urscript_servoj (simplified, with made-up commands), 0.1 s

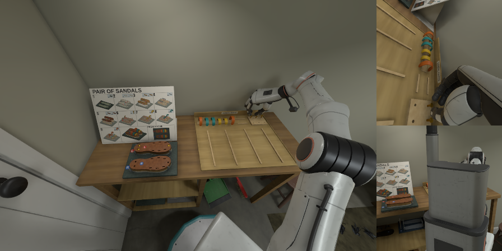R joints -15 45 52 14 87 -131, 734 325 869, 26 8 -96, -30 95 0, 13, tips 21 49 177, 34 84 178, 9 84 178, -14 57 94, -31 55 84. Torso joints 321. Base. Head 43 46. Camera 1 212 1389, 51 47 -72, 68 -73 0
servoj([-0.2674, 0.7809, 0.9035, 0.2397, 1.5268, -2.2905])
rq_move(230)
set_thumb([0.021, 0.049, 0.177])
set_index([0.034, 0.084, 0.178])
set_middle([0.009, 0.084, 0.178])
set_ring([-0.014, 0.057, 0.094])
set_little([-0.031, 0.055, 0.084])
set_torso([0.321])
set_base([0.000, 0.000, 0.0000])
set_head([0.7496, 0.8038])

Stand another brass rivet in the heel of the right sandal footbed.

servoj([-0.2664, 0.7850, 0.9070, 0.2436, 1.5204, -2.2938])
set_thumb([0.021, 0.049, 0.176])
set_ring([-0.014, 0.058, 0.093])
set_little([-0.030, 0.055, 0.084])
set_base([0.000, 0.000, -0.0001])
